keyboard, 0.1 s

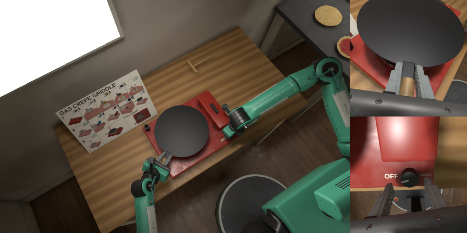R 228 1169 359, 0 100 0, 77 0 64, 52. L -81 1104 233, 39 59 71, 88 -2 -47, 22. Base. Camera 1280, -4 93 36, 100 4 0

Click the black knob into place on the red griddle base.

R> f5 w1 L> x22
